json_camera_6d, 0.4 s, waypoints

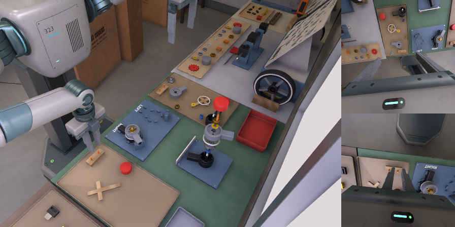R -281 117 932, -5 67 74, 57 -59 57, 25. L 42 -315 976, -4 67 74, -55 60 -58, 128. Base. Camera 1642, 4 -67 -74
{"right": {"position": [-0.281, 0.117, 0.932], "rotation": [-0.818, -0.451, 0.357, 0.573, -0.588, 0.571], "gripper": 0.025}, "left": {"position": [0.042, -0.315, 0.976], "rotation": [0.831, 0.434, -0.347, -0.554, 0.600, -0.577], "gripper": 0.128}, "base": [0.000, 0.000, 0.000]}

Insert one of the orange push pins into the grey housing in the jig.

{"right": {"position": [-0.281, 0.126, 0.941], "rotation": [-0.819, -0.447, 0.360, 0.573, -0.592, 0.567], "gripper": 0.017}, "left": {"position": [0.042, -0.315, 0.976], "rotation": [0.831, 0.435, -0.346, -0.554, 0.600, -0.578], "gripper": 0.128}, "base": [0.000, 0.000, 0.000]}
